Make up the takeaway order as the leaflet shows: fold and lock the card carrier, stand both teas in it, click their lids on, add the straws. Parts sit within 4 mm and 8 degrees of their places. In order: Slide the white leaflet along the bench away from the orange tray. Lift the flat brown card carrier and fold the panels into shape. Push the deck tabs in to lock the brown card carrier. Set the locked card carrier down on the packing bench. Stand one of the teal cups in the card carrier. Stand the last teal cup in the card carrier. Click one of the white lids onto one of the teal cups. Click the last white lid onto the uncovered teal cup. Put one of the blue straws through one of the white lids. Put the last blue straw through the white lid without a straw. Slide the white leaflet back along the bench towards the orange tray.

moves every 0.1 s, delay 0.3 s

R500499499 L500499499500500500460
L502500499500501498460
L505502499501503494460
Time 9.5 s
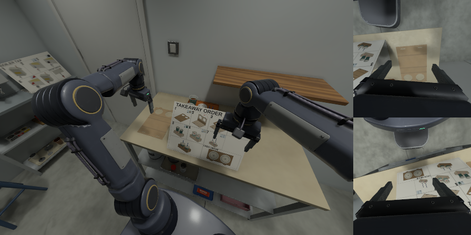C545 R551598320500600500412500548110e569531244 L450605379500600500412500548110e442536302

L509504499501505489460
L511505499501506485460
L512506499502506484472
L513506499502507483500
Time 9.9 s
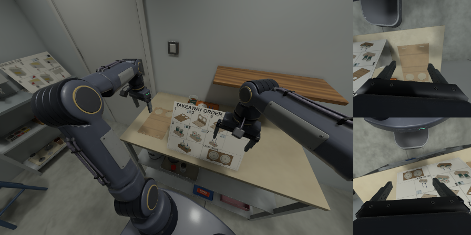C545 R551598320500600500412500548110e569531244 L452606379508600501414507551072e442536302

R501500498 L513505499502507483500
L513505499502508482500
L513505499502507482500
L513504499502507483500
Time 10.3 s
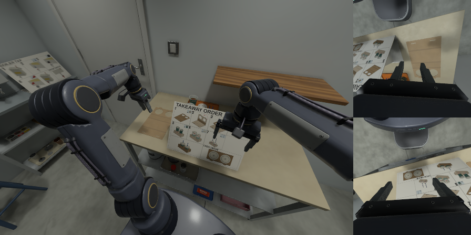C545 R551598320500600500412500548110e569531244 L457609380531595501424525560044e441537302

L513504499502507483500
L513504498502508483500
L512504498502507482500
L512504498502507483500
